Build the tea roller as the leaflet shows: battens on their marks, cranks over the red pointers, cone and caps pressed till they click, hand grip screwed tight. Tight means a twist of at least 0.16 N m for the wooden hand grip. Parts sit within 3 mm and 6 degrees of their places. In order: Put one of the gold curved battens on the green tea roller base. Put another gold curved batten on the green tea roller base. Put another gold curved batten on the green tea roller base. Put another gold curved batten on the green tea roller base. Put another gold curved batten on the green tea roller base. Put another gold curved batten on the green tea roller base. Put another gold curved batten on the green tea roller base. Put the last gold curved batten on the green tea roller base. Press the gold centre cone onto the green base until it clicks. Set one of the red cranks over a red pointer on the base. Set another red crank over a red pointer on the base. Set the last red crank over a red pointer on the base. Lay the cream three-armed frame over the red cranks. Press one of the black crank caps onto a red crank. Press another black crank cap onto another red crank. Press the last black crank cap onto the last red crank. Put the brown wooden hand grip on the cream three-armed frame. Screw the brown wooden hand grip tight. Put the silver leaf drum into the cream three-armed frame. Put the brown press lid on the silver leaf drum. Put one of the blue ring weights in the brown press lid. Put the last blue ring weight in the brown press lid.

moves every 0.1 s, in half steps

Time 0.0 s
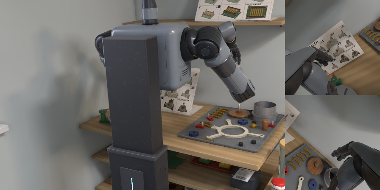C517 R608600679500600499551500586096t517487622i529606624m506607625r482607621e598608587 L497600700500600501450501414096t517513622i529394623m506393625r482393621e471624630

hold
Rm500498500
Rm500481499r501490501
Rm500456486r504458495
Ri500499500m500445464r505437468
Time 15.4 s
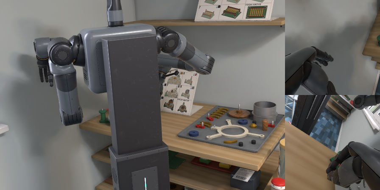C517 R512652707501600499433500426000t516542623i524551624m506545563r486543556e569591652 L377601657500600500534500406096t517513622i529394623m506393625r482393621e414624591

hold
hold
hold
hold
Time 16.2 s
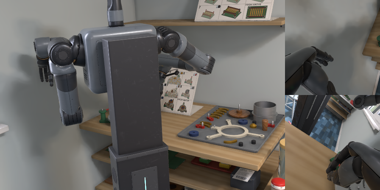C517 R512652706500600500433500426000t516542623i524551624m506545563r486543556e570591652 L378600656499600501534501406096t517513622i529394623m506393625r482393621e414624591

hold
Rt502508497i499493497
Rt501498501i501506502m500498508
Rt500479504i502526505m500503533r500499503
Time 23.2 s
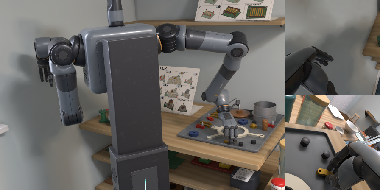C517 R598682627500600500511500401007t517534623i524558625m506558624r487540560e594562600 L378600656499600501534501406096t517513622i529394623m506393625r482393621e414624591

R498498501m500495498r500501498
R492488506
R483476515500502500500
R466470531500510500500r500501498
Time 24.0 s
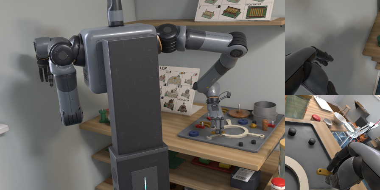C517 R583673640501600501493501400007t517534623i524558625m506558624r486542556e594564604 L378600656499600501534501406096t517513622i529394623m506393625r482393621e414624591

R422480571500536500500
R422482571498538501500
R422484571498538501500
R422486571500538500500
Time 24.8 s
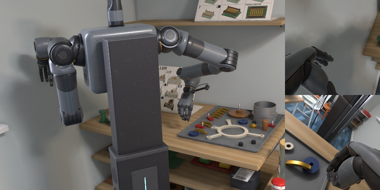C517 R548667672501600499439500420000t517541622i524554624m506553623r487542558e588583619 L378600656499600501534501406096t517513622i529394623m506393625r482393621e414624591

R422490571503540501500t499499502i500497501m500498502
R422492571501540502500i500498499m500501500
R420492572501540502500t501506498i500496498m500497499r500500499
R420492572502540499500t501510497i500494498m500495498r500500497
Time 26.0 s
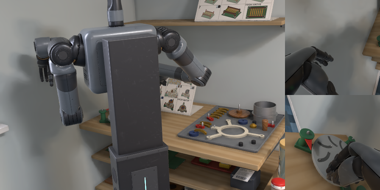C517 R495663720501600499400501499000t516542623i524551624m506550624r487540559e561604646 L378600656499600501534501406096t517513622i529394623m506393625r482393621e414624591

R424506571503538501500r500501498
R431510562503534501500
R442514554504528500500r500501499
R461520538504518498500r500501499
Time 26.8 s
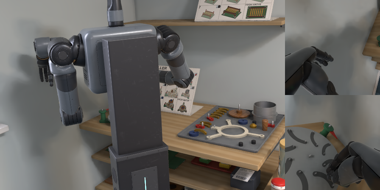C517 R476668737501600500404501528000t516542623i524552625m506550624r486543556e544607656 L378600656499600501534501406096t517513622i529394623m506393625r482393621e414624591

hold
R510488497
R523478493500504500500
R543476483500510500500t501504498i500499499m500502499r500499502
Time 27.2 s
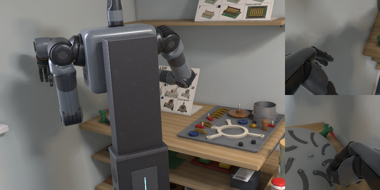C517 R478665736501600500404500530000t516542623i524552625m506550624r486543556e546607655 L378600656500600501534501406096t517513622i529394623m506393625r482393621e414624591

R563478474500516500500t501492500i501509500m500512501r500499505
R578482464501524502500t500483501i501514501m500518502r500497507
R589486459501530502500t500483501i501512501m500516501r500498507
R593488453500534500500i501510500r500500506
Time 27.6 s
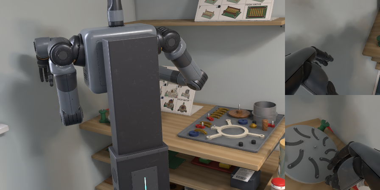C517 R495661729500600501411499546019t517529624i525564625m506566625r487540563e560608641 L378600656500600501534501406096t517513622i529394623m506393625r482393621e414624591

R593492450500536500500r500501503
R592494446498536501500
R589496445498538501500
R587498442500538500500e523496396
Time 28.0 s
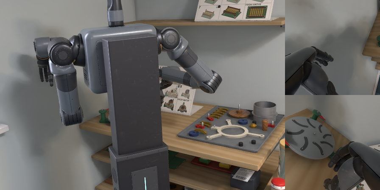C517 R515660717500600501427499569028t517525623i525569625m506569625r487541566e571606621 L378600656500600501534501406096t517513622i529394623m506393625r482393621e414624591

R585500438500538500500
R583500435497540499500
R583502433497540499500
R579504430500540500500
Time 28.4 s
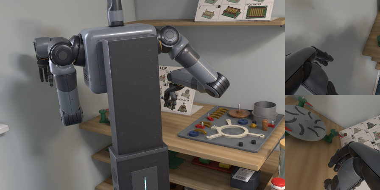C517 R534660703500600501451499587028t517525623i526569625m506569625r487541566e573604597 L378600656500600501534501406096t517513622i529394623m506393625r482393621e414624591

R575506428500542500500
R574506426500542500500
R571508423499542498500
R567510421499542498500
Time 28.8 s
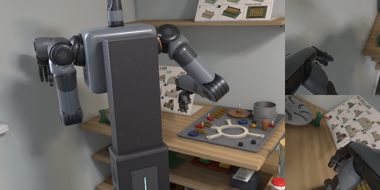C517 R551661686500600501481499598028t517525623i526569625m506569625r487541566e565601574 L378600656499600501534501406096t517513622i529394623m506393625r482393621e414624591

R566512419500544500500
R564516418500544500500
R559520418498544501500e438476435
R549524425498538501500e446478451
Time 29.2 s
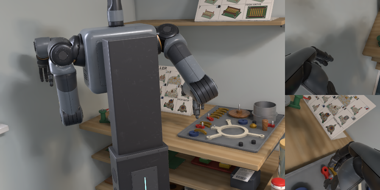C517 R565664668500600501514499599028t517525623i526569625m506569625r487541566e551596557 L378600656499600501534501406096t517513622i529394623m506393625r482393621e414624591

R541526439499532498500e444490466
R528528459499522498500e457500482
R514528475500510500500e474504493
R506518490500504500500e488504499
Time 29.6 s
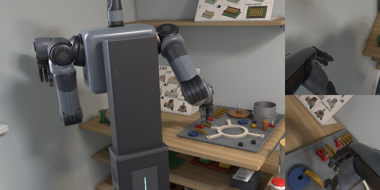C517 R571670658500600501531499595028t517525623i526569625m506569625r487541566e542595552 L378600656499600501534501406096t517513622i529394623m506393625r482393621e414624591

Re496502500
hold
hold
R496506500501500506500
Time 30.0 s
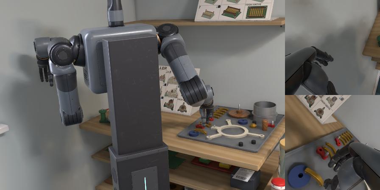C517 R571671657499600501532499595028t517525623i526569625m506569625r487541566e541595552 L378600656499600501534501406096t517513622i529394623m506393625r482393621e414624591

R493512499503502514500
R492516497506504520500
R489520497507504523500
R489518497505504522500
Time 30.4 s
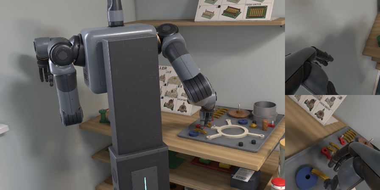C517 R568675657484599505534500594028t517525623i526569625m506569625r487541566e545593552 L378600656500600501534501406096t517513622i529394623m506393625r482393621e414624591

R492516497505504518500
R493518499503502510500
R494518501
R496518502
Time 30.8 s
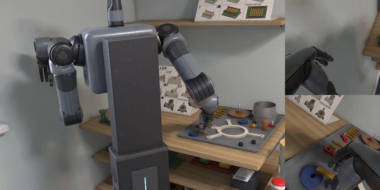C517 R567679657478597507535501594028t517525623i526569625m506569625r487541566e548593553 L378600656500600501534501406096t517513622i529394623m506393625r482393621e414624591

R496516502
hold
hold
R500500500
Rt500505500i500495500m500495500
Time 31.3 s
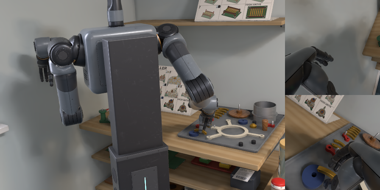C517 R566680657478597507535501594028t517525623i525569625m506569625r487541566e547594554 L378600656499600501534501406096t517513622i529394623m506393625r482393621e414624591

hold
Rt500505500i500495500m500495500
Rt500504500i500495500m500495500
Rt500504500i500495500m500495500
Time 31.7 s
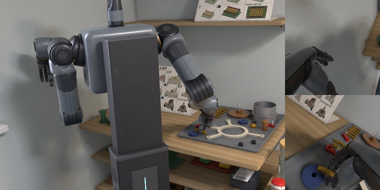C517 R566680657478597507535501594015t517531623i525562625m506562625r487541566e547594554 L378600656499600501534501406096t517513622i529394623m506393625r482393621e414624591

Rt500504500i500495500m500495500
Rt500504500i499495500m500494500
Rt500504500i499495500m500495500
Rt500499500i499494500m500499500
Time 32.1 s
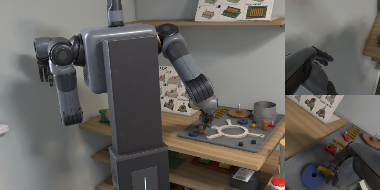C517 R566680657478597507535501594008t517533624i524557625m506557626r487541566e547594554 L378600656499600501534501406096t517513622i529394623m506393625r482393621e414624591

Rt500503499i500498499m500498499
Rt501508497i500497498m500496497r500500498
Rt502514496i500496498m500494497r500500497
Ri500495498
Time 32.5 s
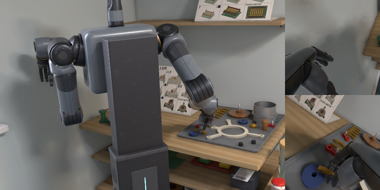C517 R566680657478597507535501594006t517535623i524557625m506557624r487541564e547594554 L378600656499600501534501406096t517513622i529394623m506393625r482393621e414624591

Rt501512497r500500497
Rt501511497i499494498r500500497
hold
Rr500500497
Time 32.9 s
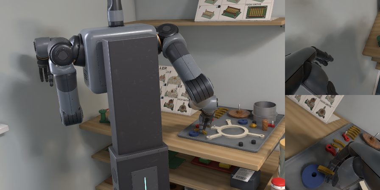C517 R566680657478597507535501594006t517535623i524557625m506557625r487541561e547594554 L378600656499600501534501406096t517513622i529394623m506393625r482393621e414624591

hold
R500496500
R500490500r500501498
R500482500
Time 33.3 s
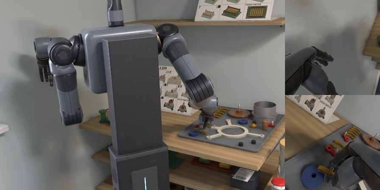C517 R566679657478597507535501594006t517535623i524557625m506557625r487541558e547594553 L378600656499600501534501406096t517513622i529394623m506393625r482393621e414624591

R499478498
R499474498r500501499
R500472500
R500478500
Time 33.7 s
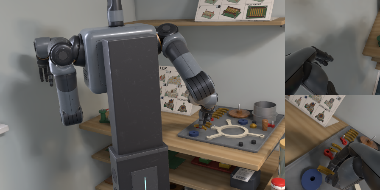C517 R566673657478597507535501594006t517535623i524557625m506557625r486542557e548591552 L378600656499600501534501406096t517513622i529394623m506393625r482393621e414624591

hold
hold
hold
R491496514505496497500
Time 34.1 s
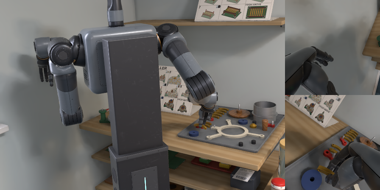C517 R566673657479597507535501594006t517535623i524557625m506557625r486542557e548591551 L378600656499600501534501406096t517513622i529394623m506393625r482393621e414624591

R480492526509494495500
R470492538514492493500
R464494548518488491500
R460496554519488488500
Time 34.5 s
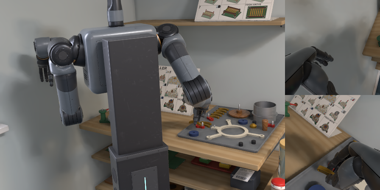C517 R560671667484597517527488596006t517535623i524557625m506557625r486543557e544595554 L378600656499600501534501406096t517513622i529394623m506393625r482393621e414624591

R459498555521488489500
R459500555521486489500
R459502555521486489500
R459504555521488489500
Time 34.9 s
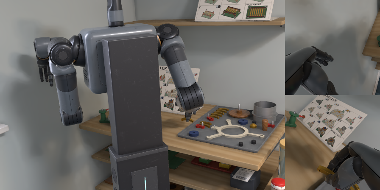C517 R550672680489595531516471594006t517535623i524557625m506557625r486543557e539603559 L378600656499600501534501406096t517513622i529394623m506393625r482393621e414624591

R459506555521488489500
R459508555521486489500
R460510554521486489500
R459512552521488489500
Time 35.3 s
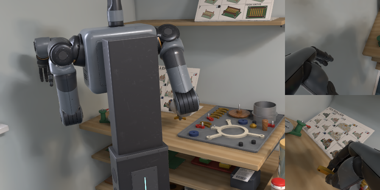C517 R541674693493589544503456590006t517535623i524557625m506557625r486543557e536610566 L378600656499600501534501406096t517513622i529394623m506393625r482393621e414624591

R461514551520488490500
R466514544515490490500
R475514535513492491500
R487518518
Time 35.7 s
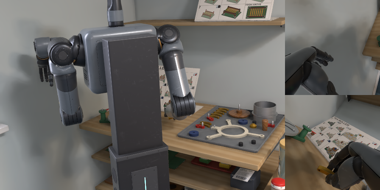C517 R535677702496584554493446584006t517535623i524557625m506557625r486543557e533616574 L378600656499600501534501406096t517513622i529394623m506393625r482393621e414624591

R496524505
R500524500
R502518499
R502514499
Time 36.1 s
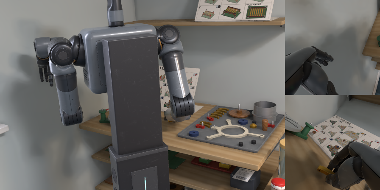C517 R535682702496584554493446584006t517535623i524557625m506557625r486543557e533617576 L378600656499600501534501406096t517513622i529394623m506393625r482393621e414624591

R500512500
R500508500
R500506500
hold
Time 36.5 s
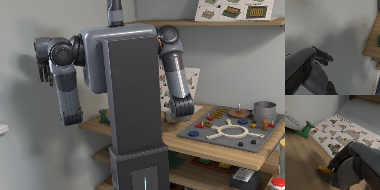C517 R535683702496584554493446584005t517535623i524557625m506557625r486543557e533617577 L378600656499600501534501406096t517513622i529394623m506393625r482393621e414624591

hold
R499500503t500508498i500495498m500497499
R499496507t500503499i500498499m500499499
R500494509t500499500i500501500m500501500
R499494507t500499500i500502500
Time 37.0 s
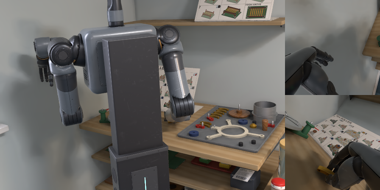C517 R534683703496584554493446584008t517534624i524558625m506558625r486543557e533618578 L378600656499600501534501406096t517513622i529394623m506393625r482393621e414624591

R499496498t500498500i500502500m500502500
R501498488t500498500i500503500m500502500
R503500483t500495500i501507500m500506500r500499501
R502500481m500507500r500499505
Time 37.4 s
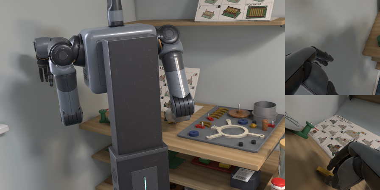C517 R535682702496584554493446584014t516531624i525562625m506561625r487542557e533617576 L378600656500600501534501406096t517513622i529394623m506393625r482393621e414624591

R500500482r500498506
R501498484r500498506
R502488486r500499505
R500480491498498501500
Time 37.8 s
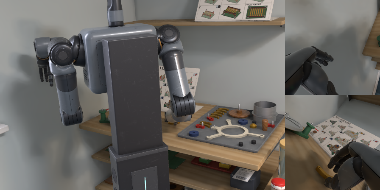C517 R535681698496584554493446584022t516528624i525566625m506566625r487540564e533615573 L378600656499600501534501406096t517513622i529394623m506393625r482393621e414624591

R502484499488498499500
R504492507477500498500r500500501
R506496512470500498500
R505496513467500497500
